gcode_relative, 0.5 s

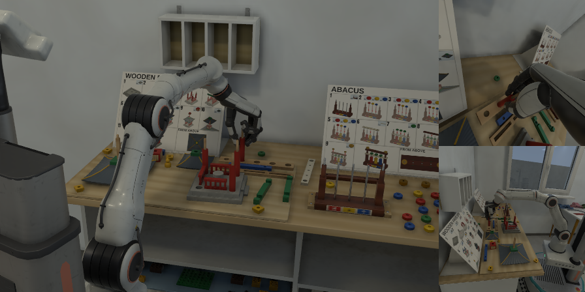R 773 40 100, 0 0 -100, 76 -65 0, 14, tips 21 48 177, 33 84 179, 9 83 178, -14 57 94, -30 55 85. Base. Camera -636 -694 751, 79 46 -39, 51 -86 1

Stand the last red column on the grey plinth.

G91 G1 X0.0 Y0.0 Z0.0 A0.0 B0.0 C0.0 S0.0
M100 (thumb) 1.3 12.6 -4.1
M100 (index) -0.5 -6.0 -2.2
M100 (middle) -0.4 -5.0 -2.8
M100 (ring) 0.1 -0.4 -4.0
M100 (little) 0.5 -0.4 -3.5
